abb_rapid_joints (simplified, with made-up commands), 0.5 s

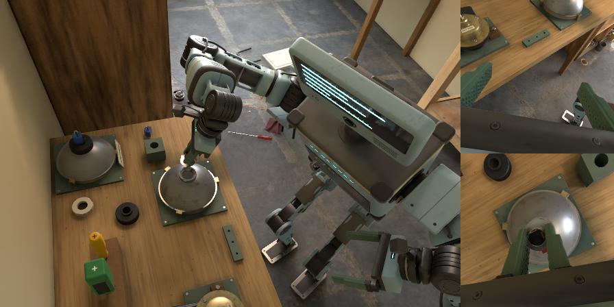R joints 146 49 -86 117 -90 107 100, 492 -260 1032, 33 -22 -92, -58 -82 -1, 21. L joints 80 68 -8 139 -69 75 0, 376 199 1062, 34 -73 -60, -92 -39 -5, 110. Torso joints 320. Base. Camera 829 242 1807, -44 -44 -78, -78 62 9
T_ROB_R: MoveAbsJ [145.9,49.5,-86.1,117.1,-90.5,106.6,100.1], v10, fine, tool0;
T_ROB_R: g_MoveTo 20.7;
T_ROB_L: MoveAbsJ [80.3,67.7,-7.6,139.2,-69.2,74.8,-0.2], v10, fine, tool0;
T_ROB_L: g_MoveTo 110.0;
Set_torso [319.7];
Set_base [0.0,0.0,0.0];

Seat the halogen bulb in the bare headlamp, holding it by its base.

T_ROB_R: MoveAbsJ [141.8,51.4,-89.9,122.3,-96.4,101.4,103.8], v150, fine, tool0;
T_ROB_R: g_MoveTo 16.2;
T_ROB_L: MoveAbsJ [80.5,67.7,-7.6,139.2,-69.1,74.9,-0.1], v10, fine, tool0;
Set_torso [318.8];
